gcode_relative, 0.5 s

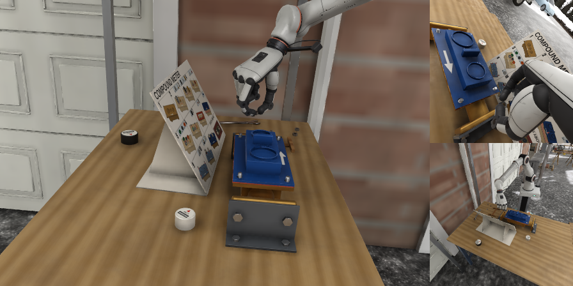R 677 -273 160, -2 0 -100, 89 47 -2, 2, tips 24 49 155, 26 82 157, 9 64 89, -14 61 79, -31 60 72. Base. Camera 942 736 516, -13 -91 -40, -99 12 6

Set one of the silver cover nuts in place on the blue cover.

G91 G1 X42.3 Y25.4 Z-28.7 A0.0 B0.0 C2.0 S0.3
